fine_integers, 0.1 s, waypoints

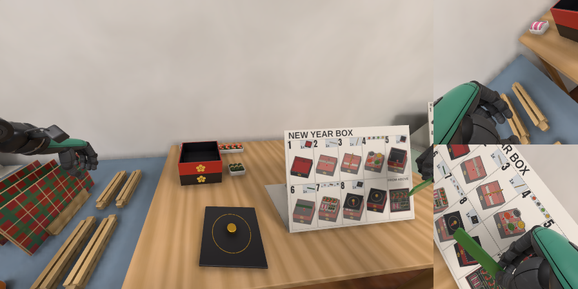R 470 -564 179, 4 1 -100, 83 55 4, 0, tips 16 40 124, 20 55 126, 5 53 125, -13 48 122, -28 50 110. L 525 397 155, 2 2 -100, -100 0 -2, 25, tips 15 -27 124, 21 -67 125, 5 -66 125, -12 -66 122, -28 -68 109. Base. Head 0 18. Camera 183 0 439, 87 0 -49, 0 -100 0
46980,-56406,17915,14666,27383,418,0,1553,3960,12419,2042,5454,12573,462,5278,12501,-1281,4849,12153,-2758,5045,10960,52477,39676,15450,-21976,22051,-90,2477,1478,-2677,12399,2084,-6674,12547,456,-6635,12513,-1215,-6645,12150,-2795,-6844,10914,0,0,0,-5,3168

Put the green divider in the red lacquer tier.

46901,-56210,18878,14666,27384,417,0,1587,5570,11818,1987,4266,12091,388,5047,12357,-1188,4601,12043,-2740,5130,10959,52424,39622,15452,-21977,22052,-90,2577,1477,-2550,12431,2083,-6723,12587,459,-6636,12546,-1211,-6631,12145,-2700,-6818,10864,-17,24,-1,13,3171
